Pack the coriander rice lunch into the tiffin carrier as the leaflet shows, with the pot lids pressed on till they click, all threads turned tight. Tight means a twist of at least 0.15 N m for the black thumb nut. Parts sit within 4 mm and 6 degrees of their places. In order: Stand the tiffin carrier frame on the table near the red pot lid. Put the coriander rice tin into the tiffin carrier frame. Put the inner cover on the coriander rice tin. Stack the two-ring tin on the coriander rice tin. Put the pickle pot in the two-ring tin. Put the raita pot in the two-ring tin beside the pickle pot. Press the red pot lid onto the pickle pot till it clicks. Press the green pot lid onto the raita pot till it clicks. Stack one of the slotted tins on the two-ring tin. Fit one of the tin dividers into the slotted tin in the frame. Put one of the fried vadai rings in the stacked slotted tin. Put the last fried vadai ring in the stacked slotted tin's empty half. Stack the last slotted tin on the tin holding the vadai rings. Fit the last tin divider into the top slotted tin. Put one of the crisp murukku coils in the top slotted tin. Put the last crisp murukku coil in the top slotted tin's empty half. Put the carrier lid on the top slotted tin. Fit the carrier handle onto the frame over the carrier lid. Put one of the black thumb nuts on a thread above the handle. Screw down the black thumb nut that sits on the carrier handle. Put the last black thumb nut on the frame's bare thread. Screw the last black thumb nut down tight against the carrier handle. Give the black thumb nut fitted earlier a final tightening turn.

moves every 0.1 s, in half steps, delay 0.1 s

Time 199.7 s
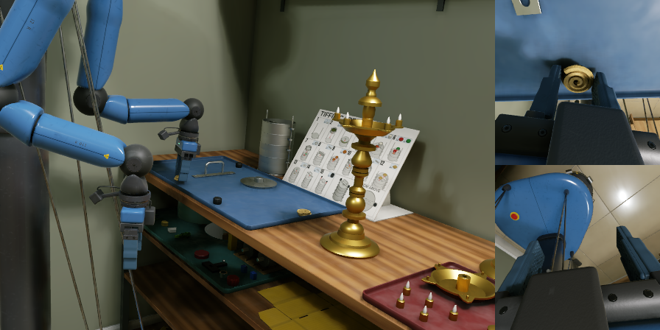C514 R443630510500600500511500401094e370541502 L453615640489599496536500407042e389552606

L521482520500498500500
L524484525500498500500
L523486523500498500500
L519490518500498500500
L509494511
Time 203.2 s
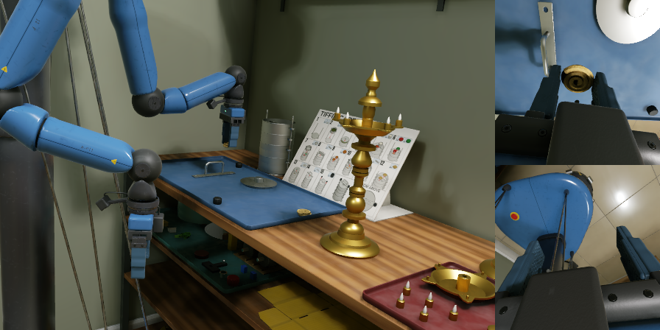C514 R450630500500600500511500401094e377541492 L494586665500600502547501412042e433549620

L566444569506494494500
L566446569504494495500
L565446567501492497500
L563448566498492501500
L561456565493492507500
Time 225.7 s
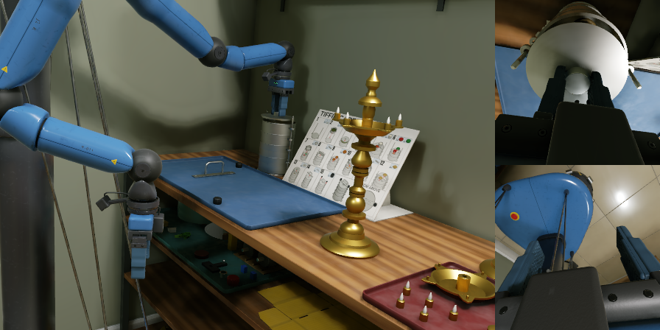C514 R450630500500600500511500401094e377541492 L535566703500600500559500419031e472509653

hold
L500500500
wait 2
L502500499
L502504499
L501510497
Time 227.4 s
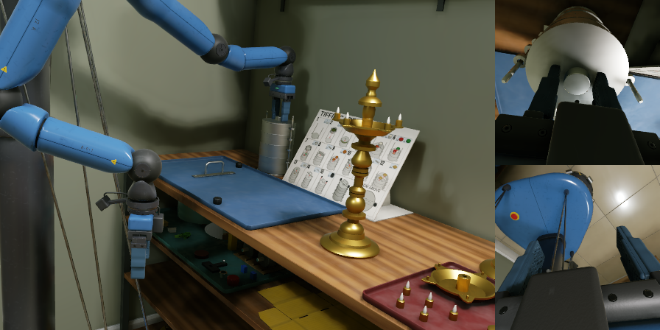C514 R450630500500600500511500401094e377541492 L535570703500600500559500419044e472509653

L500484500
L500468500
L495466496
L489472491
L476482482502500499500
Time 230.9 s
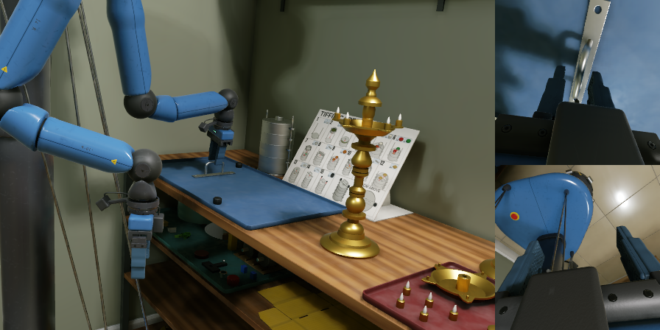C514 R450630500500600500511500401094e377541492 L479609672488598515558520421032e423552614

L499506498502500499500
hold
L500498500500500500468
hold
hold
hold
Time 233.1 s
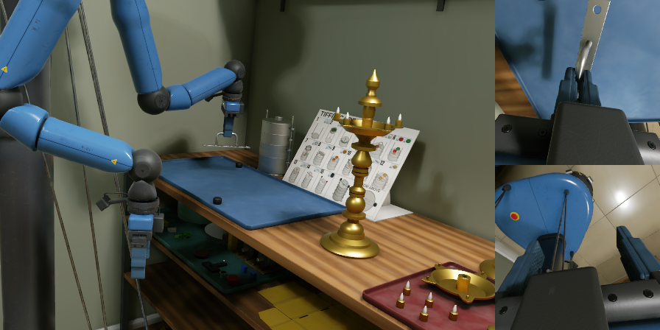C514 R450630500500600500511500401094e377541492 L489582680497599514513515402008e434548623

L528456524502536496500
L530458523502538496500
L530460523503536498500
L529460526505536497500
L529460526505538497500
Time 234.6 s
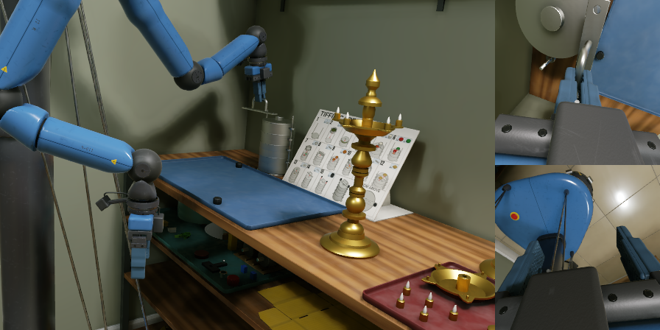C514 R450630500500600500511500401094e377541492 L518553704516598512424520438008e456529647

L525492519500510500500
L514496510
hold
L500498500
hold
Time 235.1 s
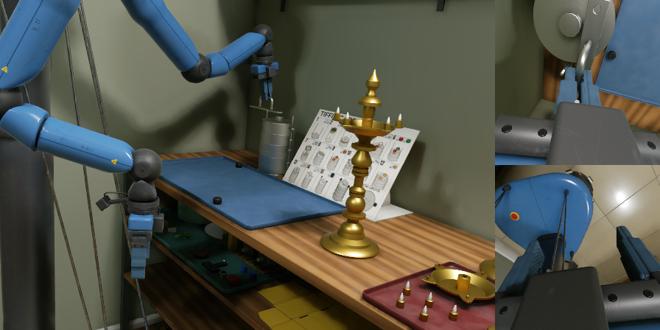C514 R450630500500600500511500401094e377541492 L522552707516598511420520443008e459525650

L502498499
L516498494
L532498490
L542498487
L544498483
L540498485
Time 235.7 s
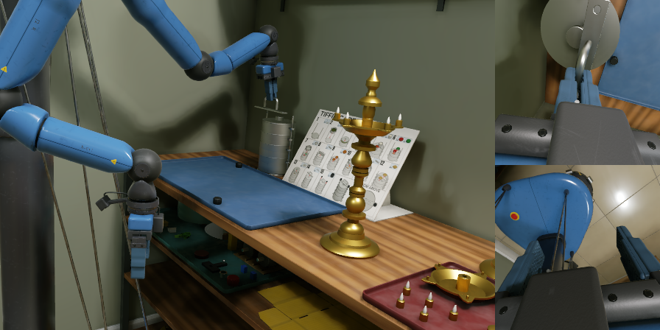C514 R450630500500600500511500401094e377541492 L529552705516598511421520443008e464522649

L533498488
L520500494
L511502498
L503506498
L499506498
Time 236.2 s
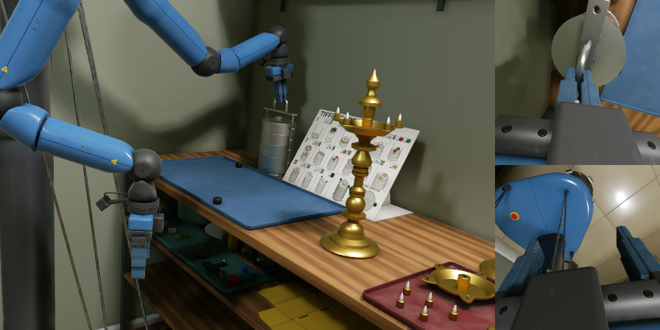C514 R450630500500600500511500401094e377541492 L536552703516598511421520443008e466519649

L499510498
L500512500
L500514500
L498512501
L497506499
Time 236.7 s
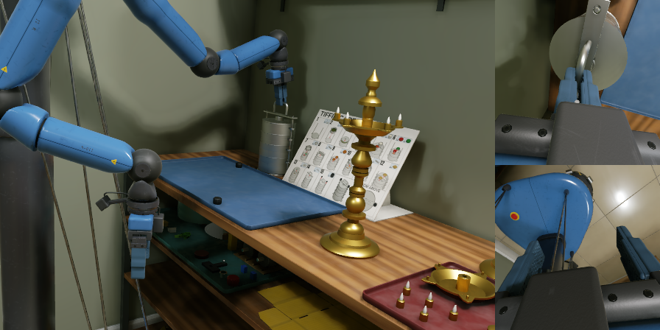C514 R450630500500600500511500401094e377541492 L536556703516598511421520443008e466520648

hold
L500500500
hold
L500500500500502500514
hold
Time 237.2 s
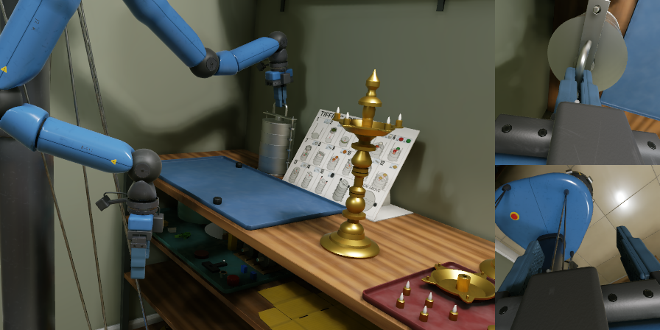C514 R450630500500600500511500401094e377541492 L535556703516598511420520443008e466520648

hold
hold
hold
L500500500
L500498500
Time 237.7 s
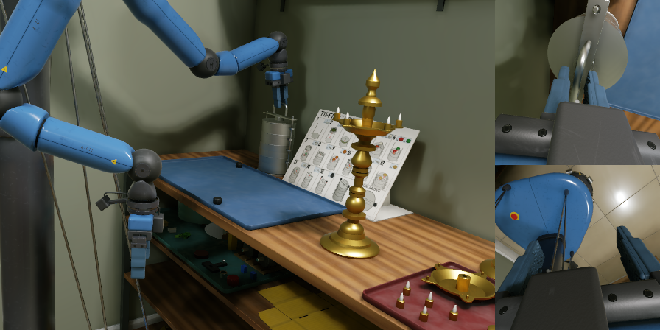C514 R450630500500600500511500401094e377541492 L535557703516598511420520443022e466521648

L500482500
L499464498500500500519
L498460494500498500500
L495468489500496500500
L489482476500494500500
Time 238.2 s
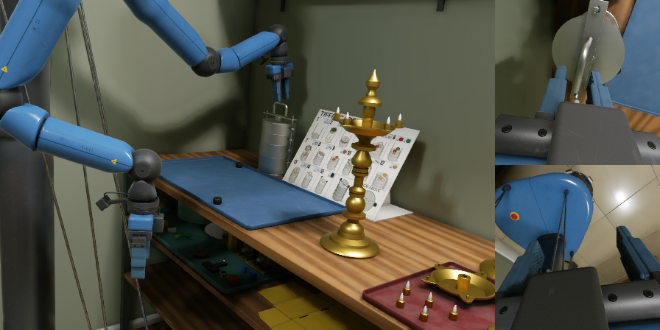C514 R450630500500600500511500401094e377541492 L535549702517598512421520442041e467519648

L480498460499490498500
L472512440498486497500
L464522421498480497500
L463532412495478496500
L463542409495478496500
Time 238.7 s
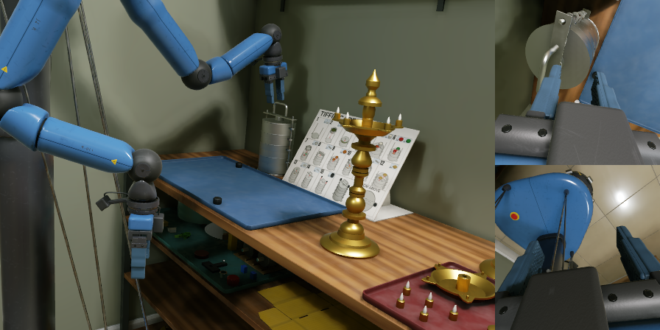C514 R450630500500600500511500401094e377541492 L527553684518598513431521431041e458533637

L463548409495476496500
L463550412493476497500
L464550414493476500500
L463550412491476501500
L460550411491476501500
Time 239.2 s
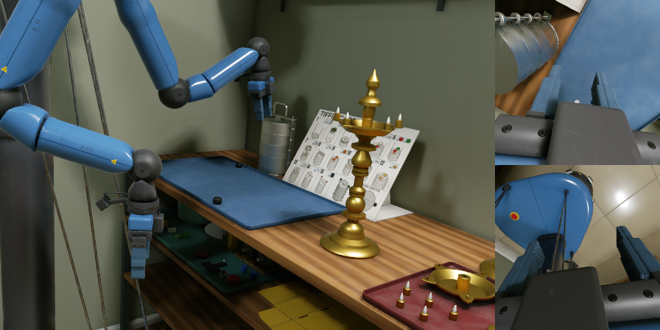C514 R450630500500600500511500401094e377541492 L517566660517598511449519416041e444546621

L459548410491476504500
L459546410489476505500
L459544410490476507500
L459544410490476507500
L459544410491476508500
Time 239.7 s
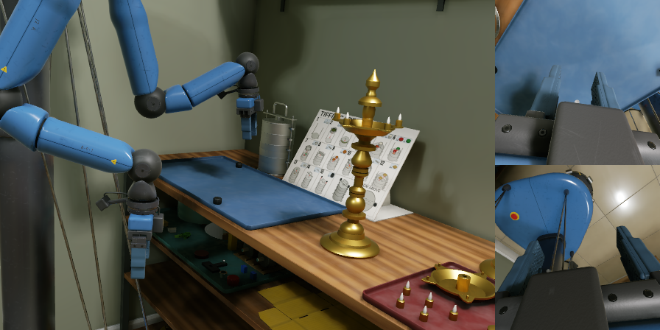C514 R450630500500600500511500401094e377541492 L505579635511599506470509405041e429551610

L456544409492474510500
L456542409492474510500
L457544411493474507500
L460546411494476506500
L462548415496478505500
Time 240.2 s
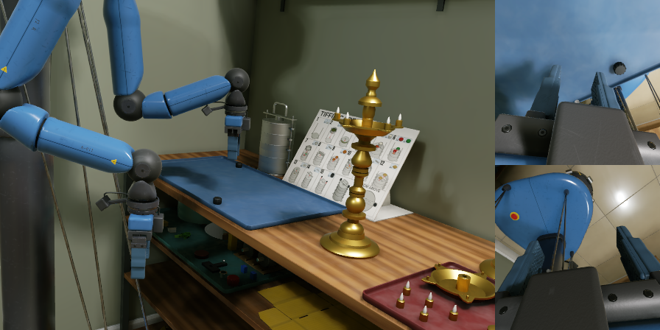C514 R450630500500600500511500401094e377541492 L494591610502600503494503400041e415553605

L465546422495478503500
L473536439496482501500
L482526455497488499500
L487520466497492499500
L488518472498492501500
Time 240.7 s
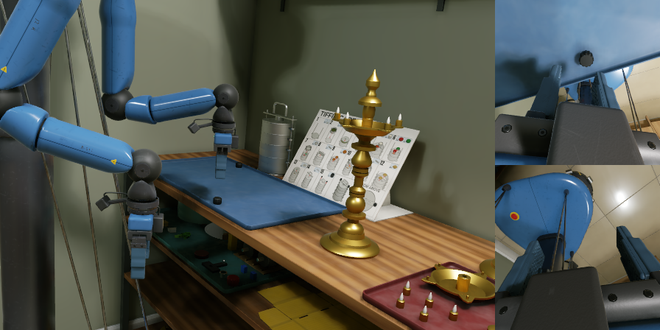C514 R450630500500600500511500401094e377541492 L486601594500600501508501400041e408553605

L493510483
hold
L500498500497500499500
hold
L500500500
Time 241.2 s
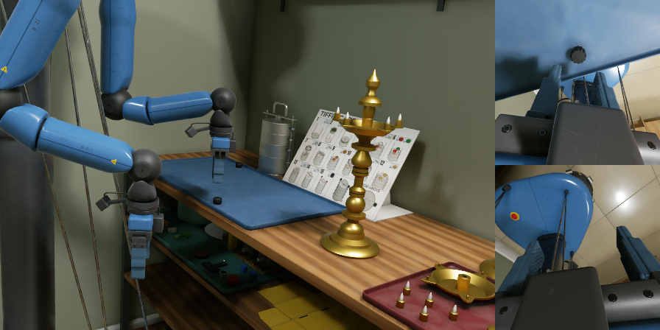C514 R450630500500600500511500401094e377541492 L486602592500600500511500401041e407553605

L500504500
L502522499
L504542499
L507552500
L506554501
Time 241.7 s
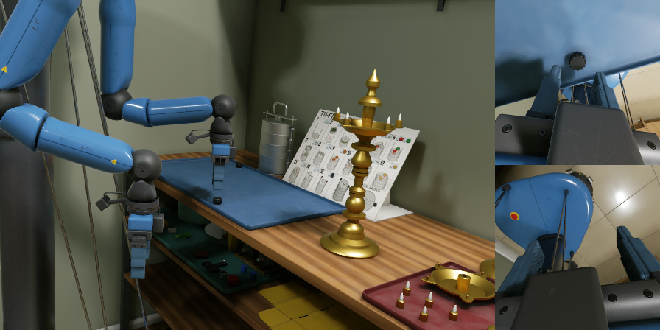C514 R450630500500600500511500401094e377541492 L486610592500600500511500401041e408553605

L503548501502500499500
L501538502
L500522500
hold
hold
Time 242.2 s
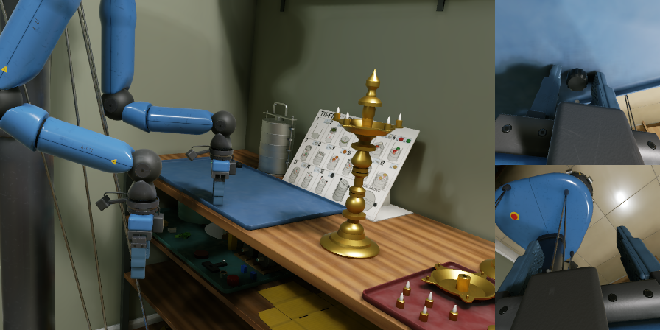C514 R450630500500600500511500401094e377541492 L487618592500600500511500401041e408553605

L500498500500500500477
hold
hold
L500500500
hold
hold
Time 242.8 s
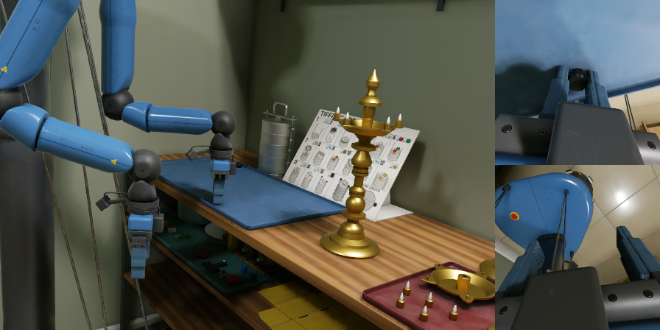C514 R450630500500600500511500401094e377541492 L487618592500600501511500401024e408553605

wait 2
L501484502500500500490
L502468503
L507462510
L512462518500502500500
L525452537500504500500
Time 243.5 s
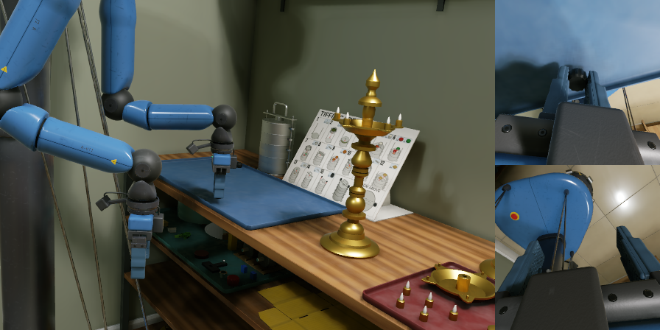C514 R450630500500600500511500401094e377541492 L488612594500600500510500401024e409553605

L536442553500504500500
L545440564500506500500
L551442572502506499500
L553446575502506499500
L554448577502506499500
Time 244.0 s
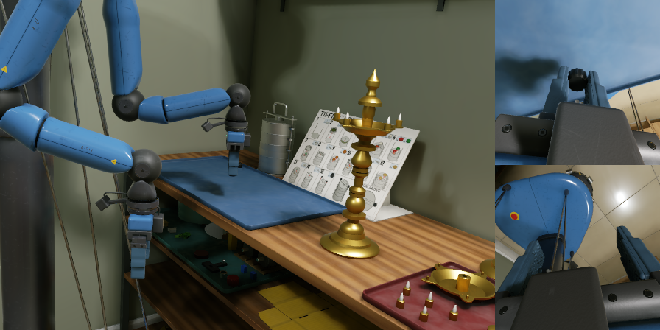C514 R450630500500600500511500401094e377541492 L499596610501600500506500400024e422553605

L555450579503508498500
L555452579502508496500
L555454579502506496500
L556454580502506496500
L557454582504508495500
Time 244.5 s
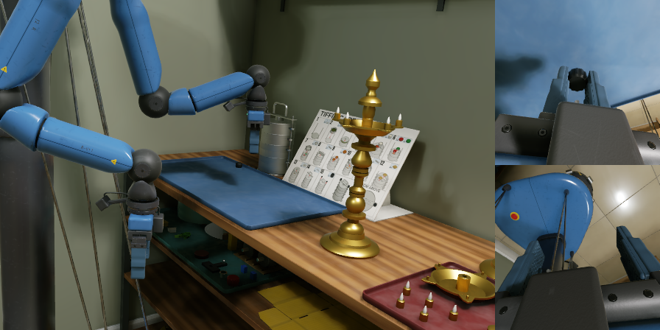C514 R450630500500600500511500401094e377541492 L514583632504600501499501400024e441548613

L556454580504508495500
L555454579503506498500
L554452580503506498500
L552450578502506499500
L551450579501506502500
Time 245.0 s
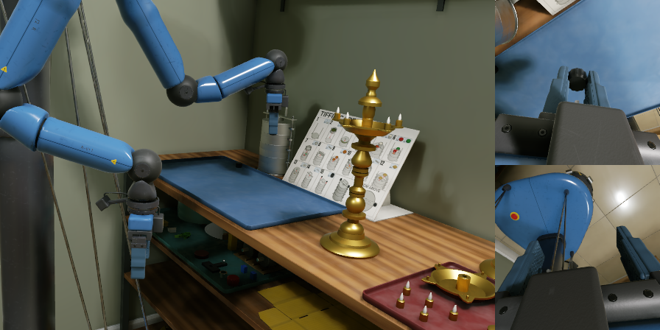C514 R450630500500600500511500401094e377541492 L530570654506600503492503400024e458537625

L549452580501508504500
L549454580499508506500
L551462579498506504500
L548474576499504503500
L538488561499504503500
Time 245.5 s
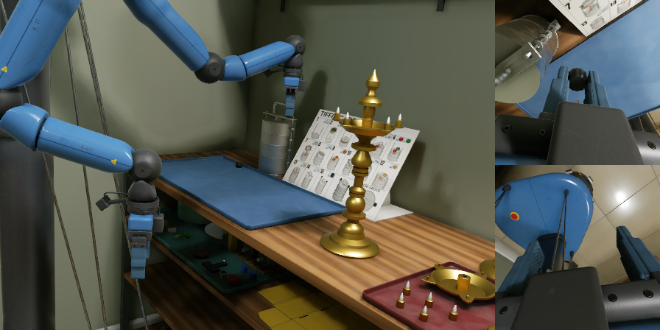C514 R450630500500600500511500401094e377541492 L542560674502600501486501401024e473521637

L529498543
L522504533
L519506525500500500500
L512506514
L503502505
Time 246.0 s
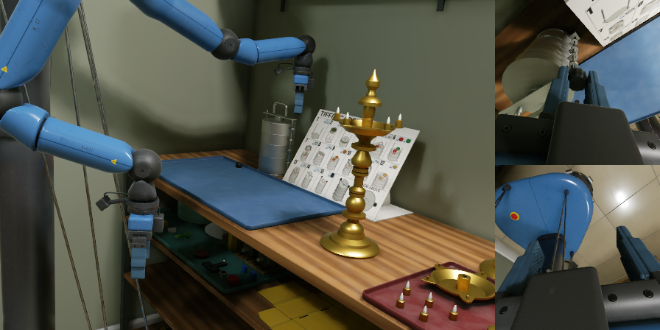C514 R450630500500600500511500401094e377541492 L551559687500600500484500401024e482501646

hold
hold
L488502501
L478504503
L476506504
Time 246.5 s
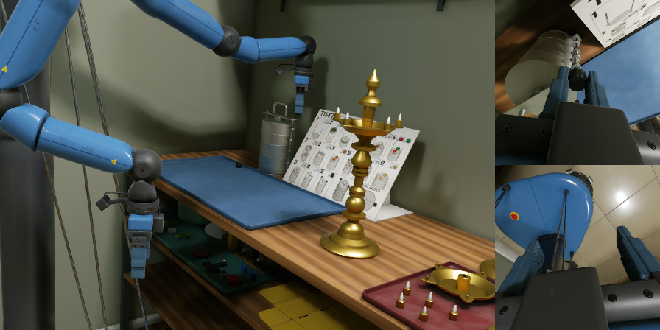C514 R450630500500600500511500401094e377541492 L549560687500600500484500401024e480505646

L481504503
L488506501
L497508499
L502510499
L502510499
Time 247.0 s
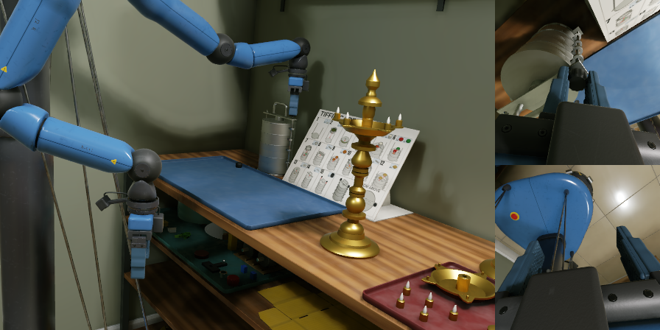C514 R450630500500600500511500401094e377541492 L546561688500600500484500401024e478508646

hold
hold
hold
hold
hold
L500500500500526500505
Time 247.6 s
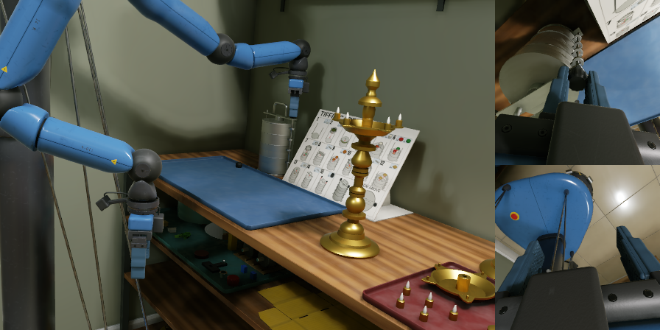C514 R450630500500600500511500401094e377541492 L546563688500600500484500401024e478509646

L500500500500554500500
L500500500500574500500
L500500500500586500500
L500500500500590500500
L500500500500592500500
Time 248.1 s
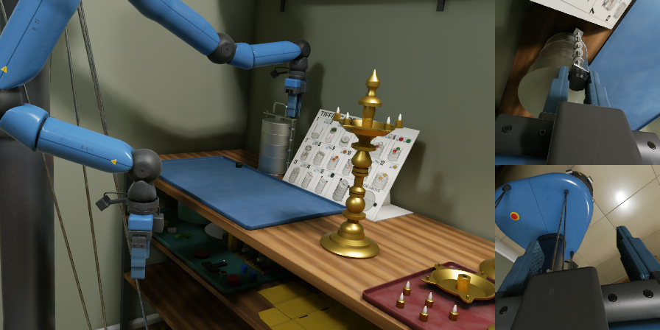C514 R450630500500600500511500401094e377541492 L546563688500600500430500428024e478508646

L500500500500592500500
L500500500502590499500
L500500500502592499500
L500500500500592500500
L500500500500592500500
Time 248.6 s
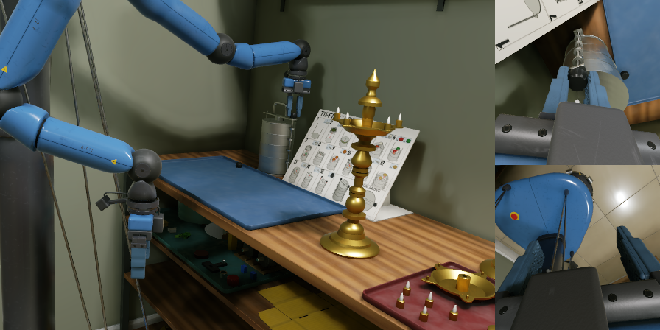C514 R450630500500600500511500401094e377541492 L546563688500600500400500507024e478508646

L500500500502590499500
L500500500500578500500
L500500500500562500510
L500500500500536500505
hold
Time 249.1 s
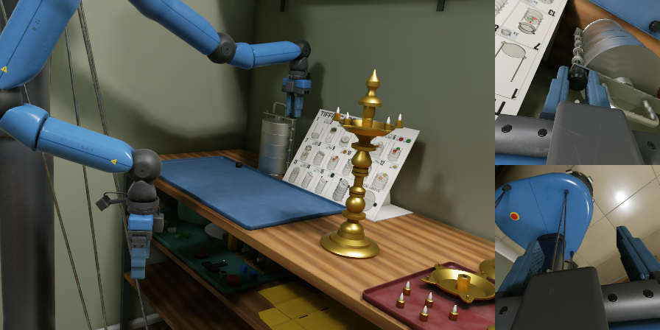C514 R450630500500600500511500401094e377541492 L546563688500600500429500570024e478508646

hold
hold
hold
hold
hold
L500500500500472500500
